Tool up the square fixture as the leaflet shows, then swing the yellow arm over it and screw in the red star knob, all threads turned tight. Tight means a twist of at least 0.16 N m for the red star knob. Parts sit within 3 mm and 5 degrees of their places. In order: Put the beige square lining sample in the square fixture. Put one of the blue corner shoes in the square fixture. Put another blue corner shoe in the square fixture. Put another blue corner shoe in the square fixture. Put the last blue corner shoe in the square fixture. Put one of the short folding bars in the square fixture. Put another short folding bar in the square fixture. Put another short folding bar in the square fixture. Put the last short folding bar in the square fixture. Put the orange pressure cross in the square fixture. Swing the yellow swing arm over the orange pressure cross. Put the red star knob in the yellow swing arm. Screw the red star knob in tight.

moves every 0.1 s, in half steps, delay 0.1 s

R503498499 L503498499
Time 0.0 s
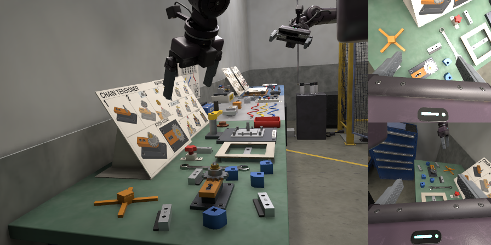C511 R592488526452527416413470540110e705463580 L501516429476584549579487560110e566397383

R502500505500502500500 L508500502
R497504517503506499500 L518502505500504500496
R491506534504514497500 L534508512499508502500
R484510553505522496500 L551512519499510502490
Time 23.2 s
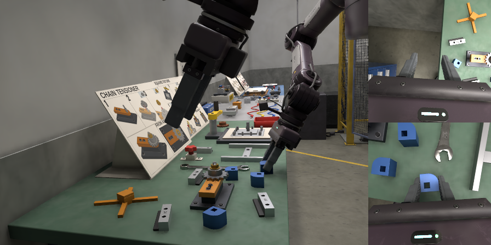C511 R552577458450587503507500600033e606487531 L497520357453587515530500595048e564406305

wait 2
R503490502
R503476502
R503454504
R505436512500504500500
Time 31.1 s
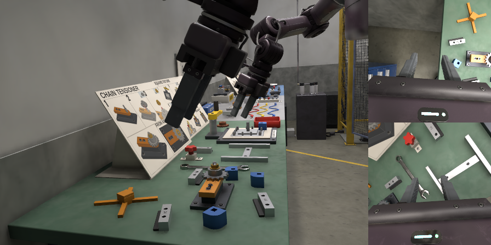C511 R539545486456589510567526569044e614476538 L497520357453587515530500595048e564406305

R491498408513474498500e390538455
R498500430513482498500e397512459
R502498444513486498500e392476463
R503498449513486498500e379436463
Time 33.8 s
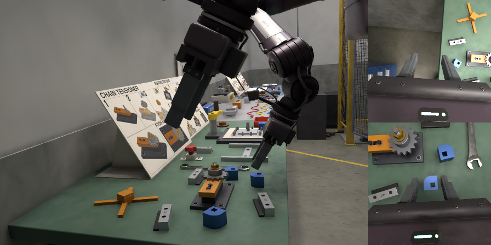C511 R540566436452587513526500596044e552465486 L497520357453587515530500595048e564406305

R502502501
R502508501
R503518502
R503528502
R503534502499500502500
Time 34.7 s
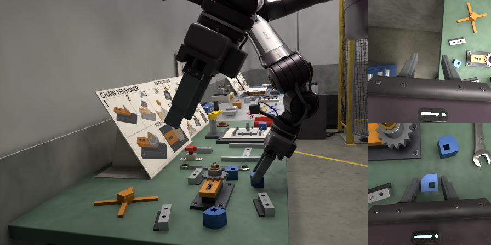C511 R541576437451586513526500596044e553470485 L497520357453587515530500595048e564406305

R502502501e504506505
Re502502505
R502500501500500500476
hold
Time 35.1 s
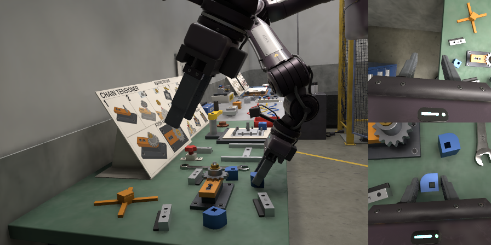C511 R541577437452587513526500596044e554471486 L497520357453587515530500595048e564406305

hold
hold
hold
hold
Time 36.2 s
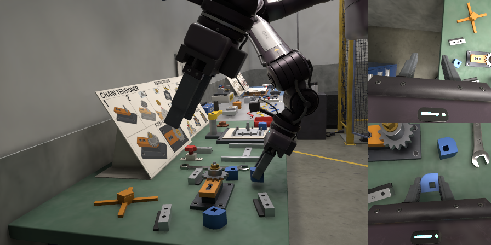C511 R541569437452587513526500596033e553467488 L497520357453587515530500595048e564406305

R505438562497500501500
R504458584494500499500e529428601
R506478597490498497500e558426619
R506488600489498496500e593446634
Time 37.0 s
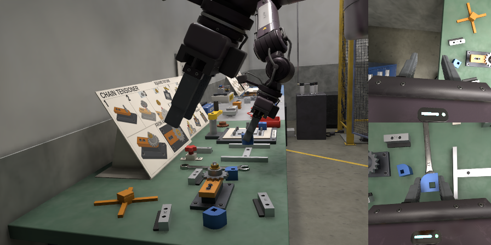C511 R542558474455589506526507596033e588450535 L497520357453587515530500595048e565406305

R505494606513504498500e613516547
R504494608515504497500e604520530
R503494609515504497500e594516520
R506494609514504496500e577504513
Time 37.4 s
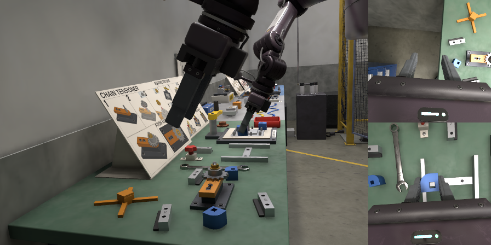C511 R542556501457589516529496596033e613454543 L497520357453587515530500595048e564406305

R507492607511504497500e565494506
R505492603506504501500e567494503
R503492602503502504500e568498497
R504492600499500506500
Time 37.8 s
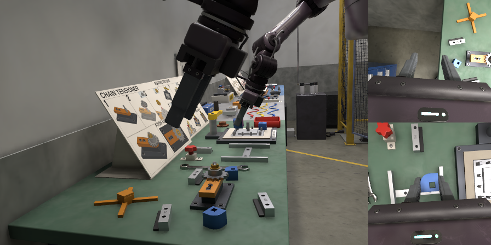C511 R543555521458588522531491595033e629453543 L497520357453587515530500595048e564406305

R502492599493498508500
R502494599491498509500
R502498595492498507500
R503518577495500504500
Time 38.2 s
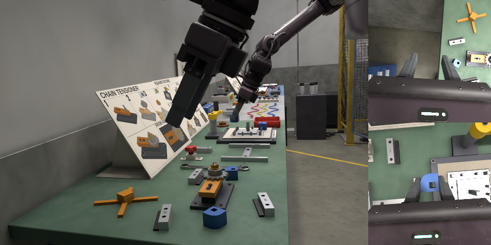C511 R543554544453587517530498595033e639452542 L497520357453587515530500595048e564406305

R502534558498500503500
R500542532
R502540513
R503530502
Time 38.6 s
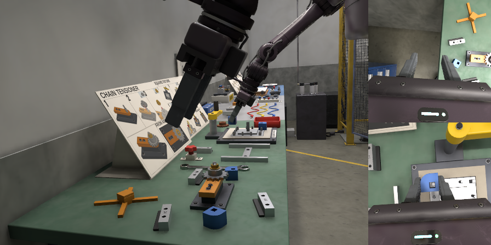C511 R543563555452586515530500595033e634453543 L497520358453587515530500595048e564406305

R504516497
R502506497
R501500498
hold
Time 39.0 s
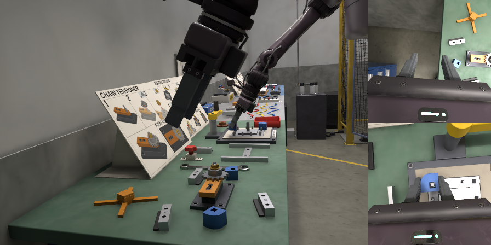C511 R543566555452586515530500595033e633454543 L497520358453587515530500595048e564406305

hold
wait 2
R500496496
hold
hold
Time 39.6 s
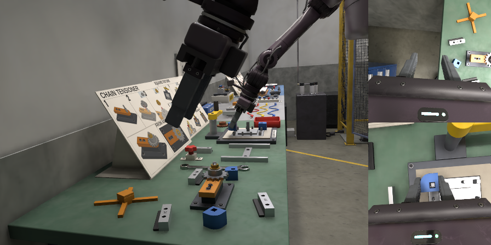C511 R543566555452586515530500595033e633454543 L497520358453587515530500595048e564406305

hold
R500502500498502499500
R502506501
R503512499501502498500
R503514499
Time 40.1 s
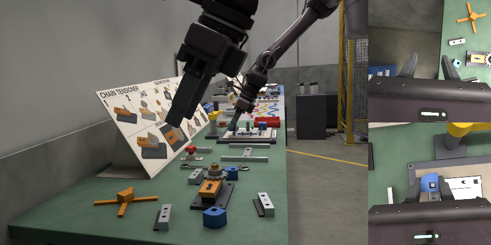C511 R543568555453587515531500595033e631455543 L497520358453587515530500595048e564406305

R501516498
R503516499
R503514499
R501510498
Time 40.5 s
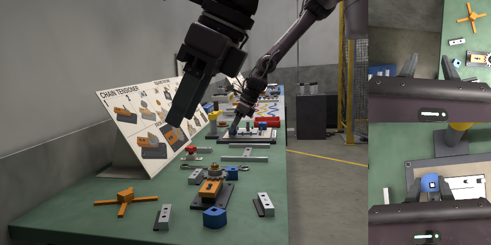C511 R543572555453587515531500595033e629456543 L497520358453587515530500595048e564406305

R501504498
hold
hold
R501500498500500500510
R501500498500500500508
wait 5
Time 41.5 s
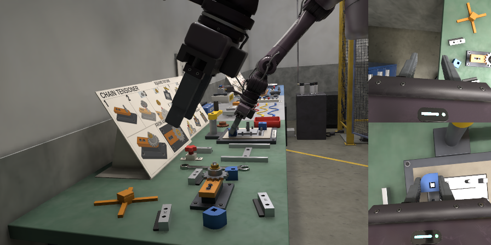C511 R543572555453587516531500595033e628456543 L497520357453587515530500595048e564406305

hold
R503498499
hold
R503492499
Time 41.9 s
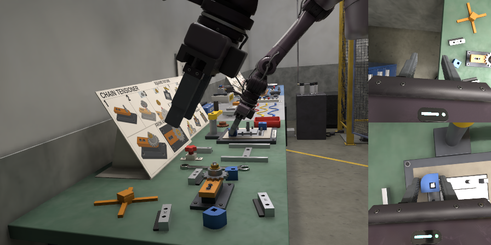C511 R543572555453587515531500595041e628456543 L497520358453587515530500595048e564406305

R501484498
R501468498
R504450497
R514434496
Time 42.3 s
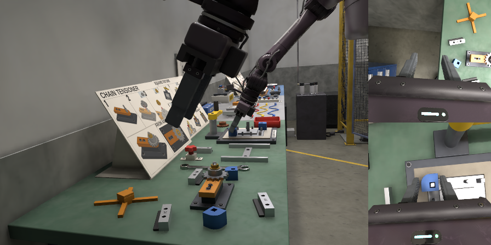C511 R543567555453587515531500595041e633454543 L497520358453587515530500595048e564406305

R531424490
R544424486
R548432483
R540446486
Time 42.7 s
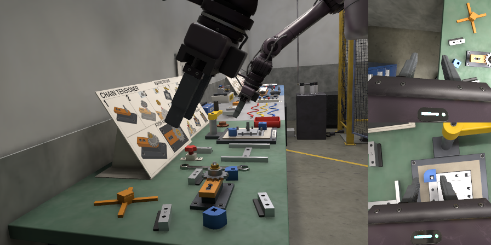C511 R550551553453587516531500595041e650450539 L497520358453587515530500595048e564406305

R532458488
R523470492
R515480494
R509488496
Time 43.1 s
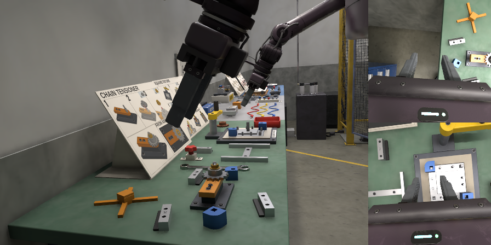C511 R557543551453587516531500595041e657449535 L497520357453587515530500595048e564406305

hold
hold
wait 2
B500500501
B503499509
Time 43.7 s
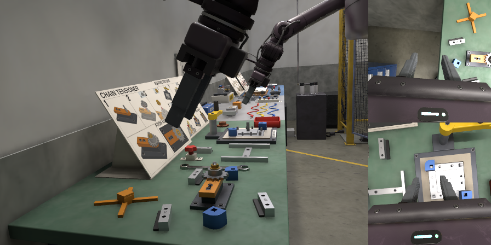C511 R557542551453587515531500595041e658449535 L497520358453587515530500595048e564406305

B508498524
R500500500 B513498540
B517497553
B520496561
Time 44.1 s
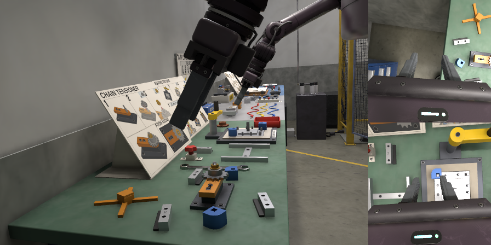C511 R537542545451587510520500598041e638449541 L500520346451587510519500598048e571406301

B522496565
B521497565
B519497559
B516497549
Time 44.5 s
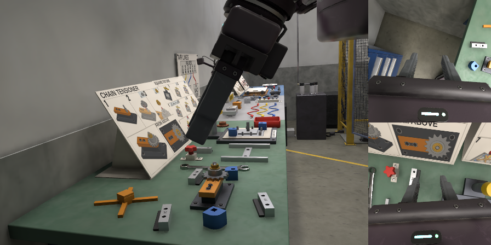C511 R507542531451587501503500600041e604449545 L504520329451587501502500600048e585406297

B511498535
B506499519
hold
hold
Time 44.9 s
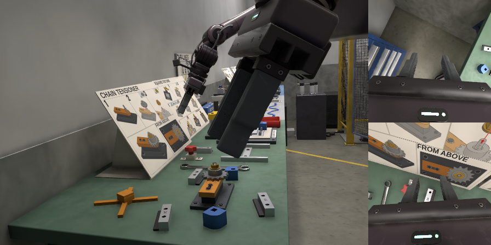C511 R492542522451587497494500600041e592449545 L508520320450587497493500600048e590406296

hold
hold
hold
R506502485500492500500
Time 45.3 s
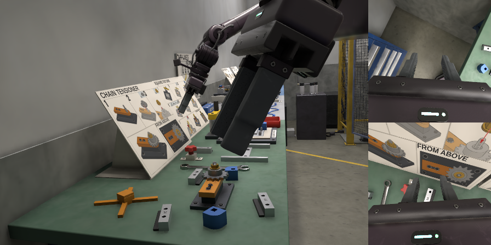C511 R493542523451587497494500600041e592449545 L509520321450587497493500600048e590406296

R515504469500484500500
R522504455500478500500
R528506442503470499500
R535512428510462499500
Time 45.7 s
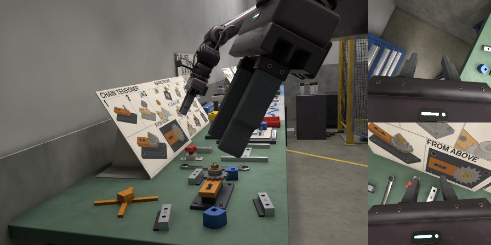C511 R496543515452587491480500598041e593448545 L509520321450587497493500600048e590406296

R541516413518454496503
R545516406530452496500
R543516405536452497500
R546518404526450498500
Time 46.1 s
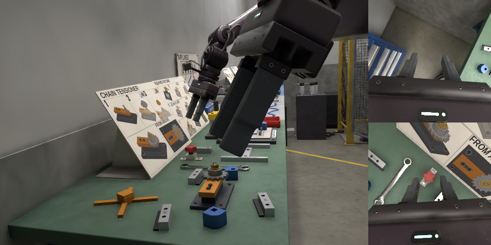C511 R505547496458590491448484584044e584449546 L509520321450587497493500600048e590406296

R547518403511448497500
R550516397488444493500
R550516393470438488500
R552516394467438486500
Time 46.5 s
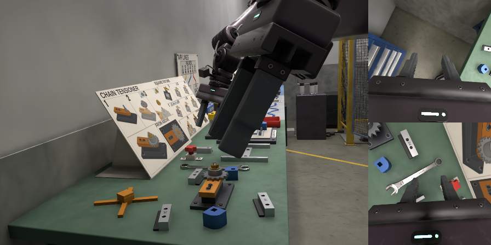C511 R517552470470591471414488550044e576452545 L509520321450587497493500600048e590406296

R551518400473442487500
R542532420483452490500e424522481
R531546440492464493500e423524478
R517546466498480499500
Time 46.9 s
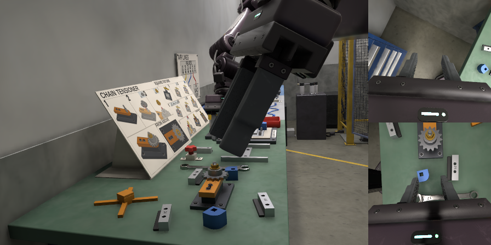C511 R525558453490587452402499519044e561457541 L509520321450587497493500600048e590406296

R513544484498492499500
R506532497
R503520502
hold
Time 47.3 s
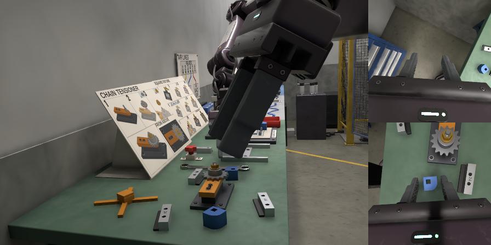C511 R527566450494587451401500512044e556461539 L509520321450587497493500600048e590406296

R502502501
hold
hold
hold
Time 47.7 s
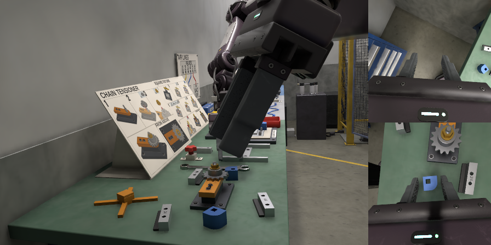C511 R527567450494587451401500512044e556461539 L509520321450587497493500600048e590406296

hold
hold
hold
R501500503
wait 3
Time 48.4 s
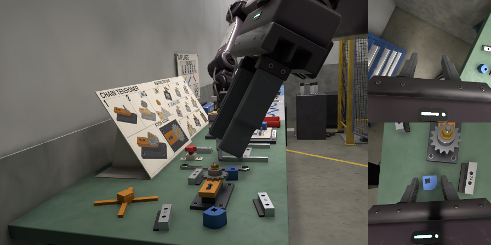C511 R527567450494587451401500512044e556461539 L509520321450587497493500600048e590406296

R504504500
R504512500502498501500
R502524501
R502532501
R503534499
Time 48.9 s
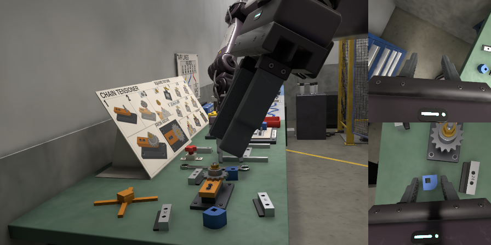C511 R527572450494587452401500511044e554463537 L509520321450587497493500600048e590406296

R502528501
R502520501
R502512501
hold
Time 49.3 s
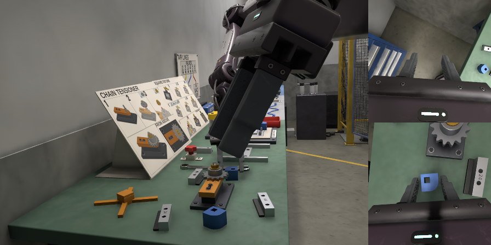C511 R527577450494587451401500511044e552465536 L509520321450587497493500600048e590406296

hold
R503498499500500500476
hold
R500500500
hold
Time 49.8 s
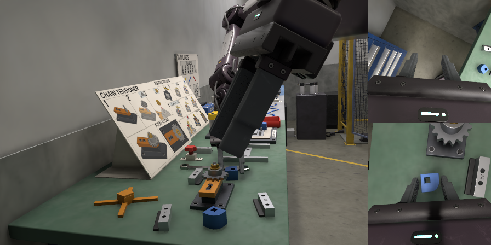C511 R527577450494587451401500511033e552466536 L509520321450587497493500600048e590406296

hold
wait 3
R502490501
R502476501
R501454503
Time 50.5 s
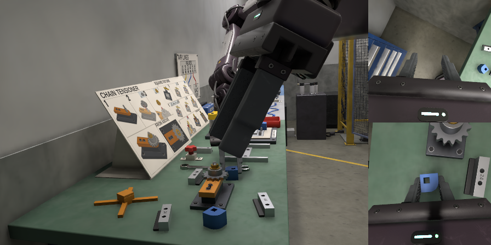C511 R527576450494587452401500511033e553464537 L508520321450587497493500600048e590406296

R500438509500506500500
R498434533502528501500
R494440556503548504500
R492460571506558506500
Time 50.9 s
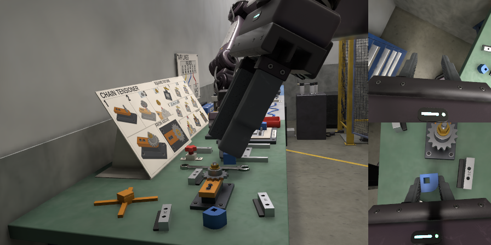C511 R526563455487588454403499526033e567456543 L508520320451587497493500600048e590406296

R490480579512564507500
R491492582517566507500
R495496579518566505500
R503496577517566503500
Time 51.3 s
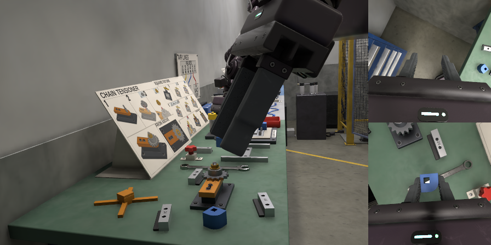C511 R524559473464590475427490568033e580451545 L509520321450587497493500600048e590406296

R510496577515566502500
R517494573513564501500
R521496573509564500500e520496502
R523496570504562500500e523498499
